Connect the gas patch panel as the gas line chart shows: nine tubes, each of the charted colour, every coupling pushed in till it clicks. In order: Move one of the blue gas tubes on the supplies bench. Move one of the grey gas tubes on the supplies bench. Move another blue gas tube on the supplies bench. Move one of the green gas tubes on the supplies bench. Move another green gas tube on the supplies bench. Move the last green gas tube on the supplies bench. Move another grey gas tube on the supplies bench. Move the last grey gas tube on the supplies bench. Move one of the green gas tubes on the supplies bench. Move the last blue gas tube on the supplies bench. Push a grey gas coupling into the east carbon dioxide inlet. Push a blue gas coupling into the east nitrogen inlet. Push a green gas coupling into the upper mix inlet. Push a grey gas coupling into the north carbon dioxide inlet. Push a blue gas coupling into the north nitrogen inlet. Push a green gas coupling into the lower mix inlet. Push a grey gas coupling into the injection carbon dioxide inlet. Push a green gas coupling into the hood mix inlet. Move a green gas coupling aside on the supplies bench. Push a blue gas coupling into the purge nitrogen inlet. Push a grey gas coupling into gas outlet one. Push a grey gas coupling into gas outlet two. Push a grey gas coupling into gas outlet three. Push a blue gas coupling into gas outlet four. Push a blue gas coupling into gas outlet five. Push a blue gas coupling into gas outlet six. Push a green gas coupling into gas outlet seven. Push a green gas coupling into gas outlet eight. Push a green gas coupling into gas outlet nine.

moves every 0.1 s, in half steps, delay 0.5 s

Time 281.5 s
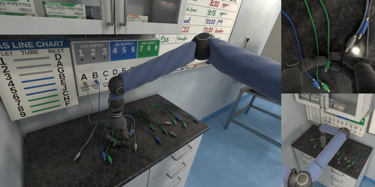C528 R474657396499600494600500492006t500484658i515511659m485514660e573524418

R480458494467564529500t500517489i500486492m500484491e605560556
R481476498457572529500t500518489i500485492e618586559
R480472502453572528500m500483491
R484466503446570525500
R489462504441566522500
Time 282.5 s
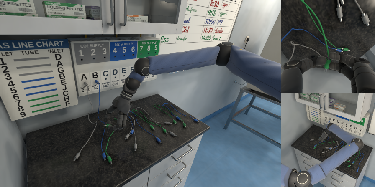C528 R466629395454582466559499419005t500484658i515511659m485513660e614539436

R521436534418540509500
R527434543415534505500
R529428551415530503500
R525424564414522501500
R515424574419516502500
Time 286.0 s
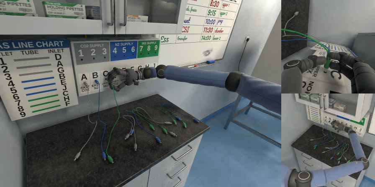C528 R458587439415508448500401485006t500484658i515511660m485513661e639572437

R498498502
R501496504
R499496504
Rt500516491i500488493m500486492
R500496502t500518489i500486492m500484491
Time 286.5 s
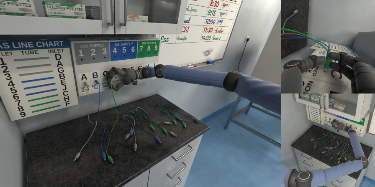C528 R456587440415508448501401485006t500484658i515511660m485513661e636572437

Rt500519488i500485491m500483490
hold
hold
R497496505
R495496507
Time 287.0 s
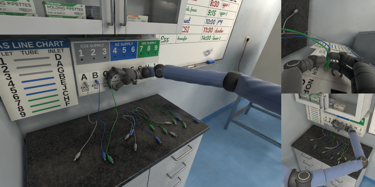C528 R455587441415508448501401485005t500484659i515511660m485513661e636572437

R494496509
R494496509
R492496512
R491496514500502500500
R493496514
hold
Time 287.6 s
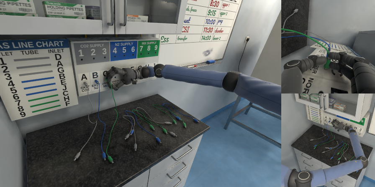C528 R455587442415508448501401485005t500484658i515511660m485513661e635572437

hold
hold
hold
R496496503i500485492
R498496500t500513492i500491495m500489493
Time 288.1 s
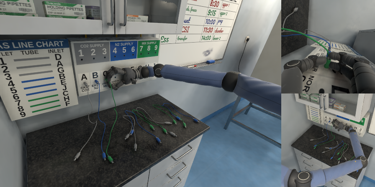C528 R454587443415507448500401485005t500484658i515511659m485513661e634572437

Rt500502498i500502499m500500497
R500496500t500494501i500510501m500508499
R502494500t500492501i500511501m500508499
R504494497t500492501i500510501m500508500
R514494497t500497499i500504500m500504500
R526496499t500500499m500501500
R544498497i500499500m500499500e535494501
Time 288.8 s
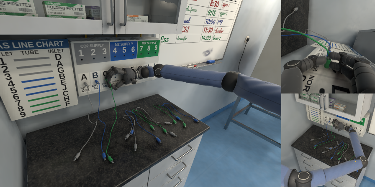C528 R454587443415507449500401485010t500483658i515514659m485516660e634572437

R558502486
R572504465
R578512443504498499500
R565522419520496498500
R545538401540494498500
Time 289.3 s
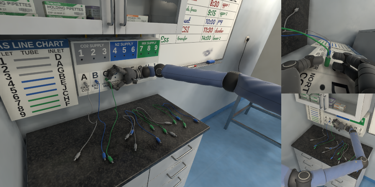C528 R458587444414507449500401485024t500477658i515522660m485523660e639571438

R515552395563486497500
R494564403578480494500e475442509
R481564418586472492500e444434514
R484562430585468489500e429432514
R488556439583460487500e418430511
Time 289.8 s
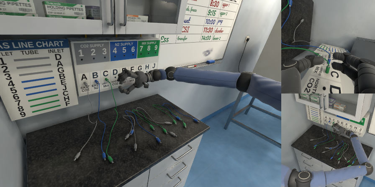C528 R475591431415513449500403476022t500477658i515522660m485522660e659568437

R493548446581456485500
R497544456576450480500
R502536461573446477500
R507534466568440474500
R514530469562438473500e377408478
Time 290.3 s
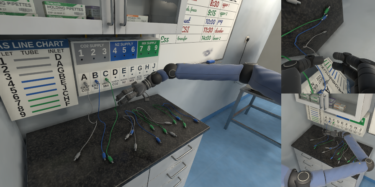C528 R474609410427550454511441420022t500477658i515522660m485522660e647553439

R521524473557434468500e371404469
R526522476552432465500e365408458
R527524480544436464500e372422453
R523526485534446466500
R518530490521462475500
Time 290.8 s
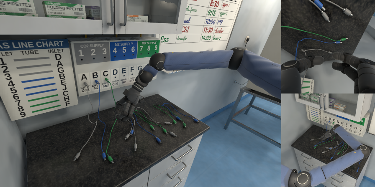C528 R476622401456584469550494414022t500477658i515522660m485522660e620532436

R511534494513478483500
R507524496
hold
hold
R499496494
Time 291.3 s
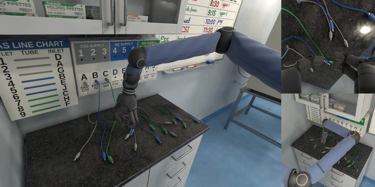C528 R484630397493599491589502455022t500477658i515522660m485522660e594515426

hold
hold
R513508493500488500500
R528520488500478500500
R543534483500468500500
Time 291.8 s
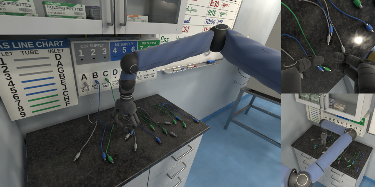C528 R485634397497600494591500459022t500477658i515522660m485522660e590515424

R553544481500462500500
R555556480500462500500e521520512
R549562480500464500500e512522510
R538566484500470500500
R528562488500480500500
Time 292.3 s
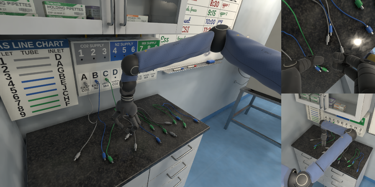C528 R489637396498600493595500468022t500477658i515522660m485522660e592517426

R519552492500488500500
R509536496
R504522497
R499512496
R499504496
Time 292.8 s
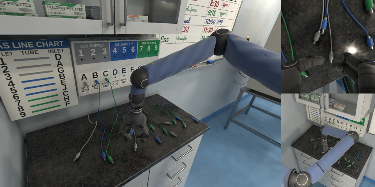C528 R501653392500600493600500499022t500477658i515522660m485522660e596523429

hold
hold
R500500498
R500500500t500503500i500497501m500496500
Rt500504501i500496501
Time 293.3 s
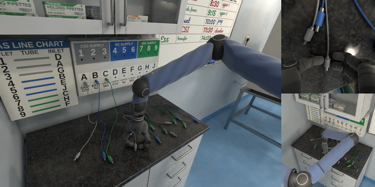C528 R503661392500600493600500503022t500477658i515521659m485522660e595526429

Rt500504500i500496501m500495500
Rt500504500i500496501m500495500
Rt500503500i500496501
Rt500499500i500496501m500500501
Rt500498500i500496501m500501500
Ri500496501
Ri500496501
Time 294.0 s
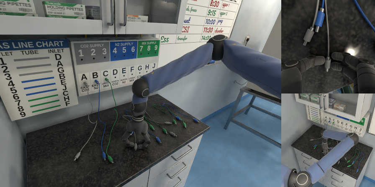C528 R503661392500600493600500503014t500481659i515518659m485517660e595526429

Ri500495501
Rt500505498i500498499m500497499
Rt500512494i500494496m500491496
Rt500518490i500489493m500486493
Rt500518489i500486492m500485492
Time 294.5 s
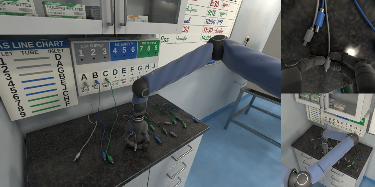C528 R503661392500600493600500503012t500480659i515512660m485517660e595526429

hold
R499494496t500517490m500485492
R500488498
R500476498t500516491i500487493m500486493
R502464498t500513493i500489495m500488495
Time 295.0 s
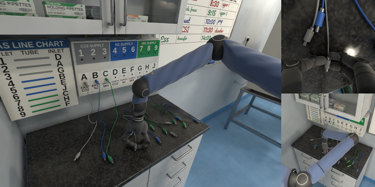C528 R503661392500600493600500503006t500484657i515510659m485515659e595527429

R501442496t500512494e507468494
R500424498500502500500t500512493
R491410498495514505500t500513492i500488493m500487493
R484408499488530513500
R475432505478550523500t500515491i500486492m500485492
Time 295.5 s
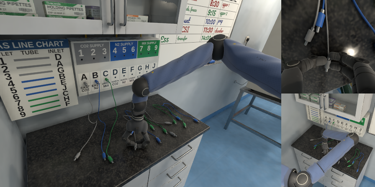C528 R502658392500600493600500503005t500485658i515511659m485515660e596525429

R465460509467568529500t500517490i500485491m500484491e607554533
R464476512457574527500i500484491e611572532
R462472514450574527500e614580528
R467466517446572523500t500517489m500483490
R474462522441570522500
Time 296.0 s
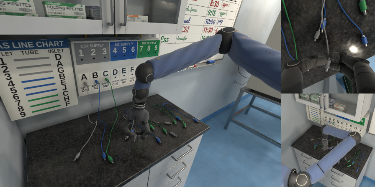C528 R500638392492599488599506488005t500485657i515511660m485515661e609519432

R481456526437568519500
R486452531432564516500
R491446535427558511500e591566498
R496444540424554509500e585558495
R499440547420548506500e576554491
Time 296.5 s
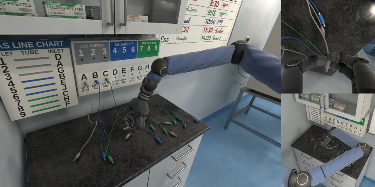C528 R489630395458584467568505427005t500485658i515510660m485515661e636537438

R505438552417542505500
R510434557415536503500
R511430565413532502500
R509426576412524500500
R500426588416518499500
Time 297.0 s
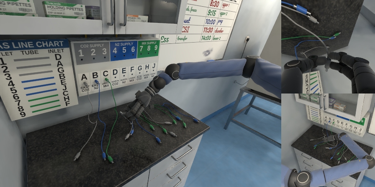C528 R485616404430555454523456413005t500485658i515510660m485515661e658552438

R472436594441510500500e468532504
R446450593468506503500e435520511
R435464579488502502500
R443478563
R462488543
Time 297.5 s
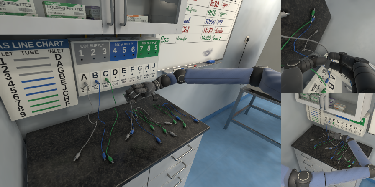C528 R487597422417519448501406465005t500485658i515510660m485514661e668564436

R477494529
R489496515t500516490i500485491m500484491
Rt500513493i500488494m500487493
Ri500489494m500488493
hold
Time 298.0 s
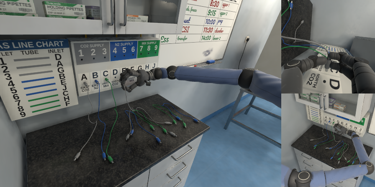C528 R474587443415508447499401485005t500485658i515510660m485514661e652566438

hold
hold
hold
hold
hold
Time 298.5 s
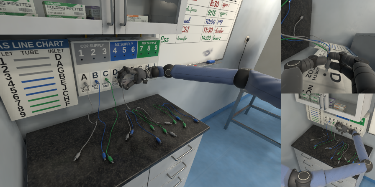C528 R471587446415508448499401485005t500485658i515510660m485515661e650566438

hold
hold
hold
hold
hold
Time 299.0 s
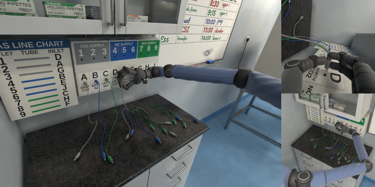C528 R471587446415508448499401485005t500485658i515510660m485515661e650566438

hold
R499498504496500499500
R497498513493502495500
R495498513
R491496508498500498500
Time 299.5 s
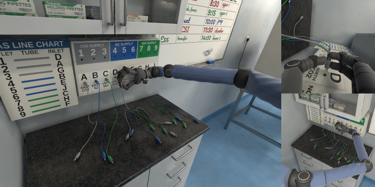C528 R471587446415508448499401485005t500485658i515510660m485515661e650566438

R490496502
R492496500
R494494499
R494494499
R496496501
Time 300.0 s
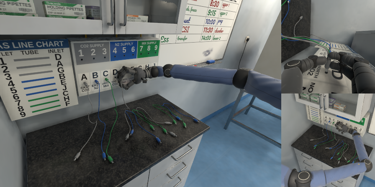C528 R470587448415508448497401489005t500485658i515510660m485515661e648566438

R496496503i500487493m500487493
R497496505t500515491i500486492m500485492
R497496505t500517490i500485491m500484491
Rt500518489i500484490m500483491
hold
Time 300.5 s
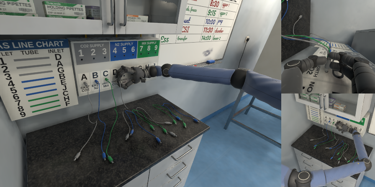C528 R468587449415508448497401489005t500485658i515510661m485514661e646567438

hold
R502496498
R500496500
R498496502
R495496507
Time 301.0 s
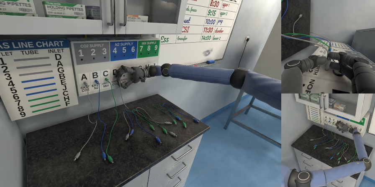C528 R468587450415508448497401489005t500485658i515510661m485515661e645567438

R492496510
R492496512
R491496514
R489498515
hold
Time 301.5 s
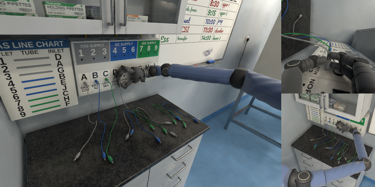C528 R468587451415508448497401489005t500485658i515510661m485514661e645567438

R493496507
hold
hold
R495496505t500516490i500486491m500485491
R498496500t500506495i500496495m500494495
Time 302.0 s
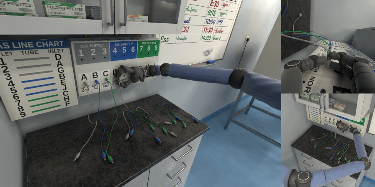C528 R467587452415508448497401489005t500485658i515510660m485514661e643567438

Rt500495500i500507499m500504498
R500496498t500491502i500511500m500507499
Rt500491503i500511501m500507500
R505494495t500494501i500508501m500506501
R516494499t500499500i500502501
R529496500i500499500m500501500e518498498
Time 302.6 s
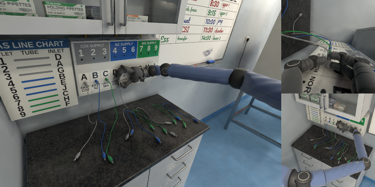C528 R467587452415508448497401489007t500485657i515512659m485516660e643567438

R546498497m500499500e535494499
R560500486
R574506462
R577512439504500501500m500499500
R565530417527496501500
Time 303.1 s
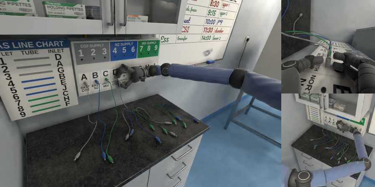C528 R469587453415508448497401489024t500477659i515522660m485523660e646566438

R542550406551492500500
R510566410571484500500
R491574424581478498500e473452510
R482574440587470496500e449444510
R483572448589464494500e436438515
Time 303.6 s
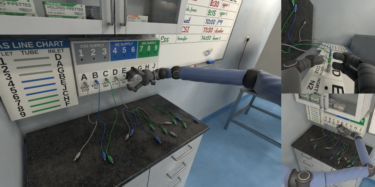C528 R487591442415511449498402482023t500477659i515522660m485522660e666564436

R487566456586456491500
R490564463583452489500
R494558473579446486500
R499552478574442483500
R507544482569436480500e389416494
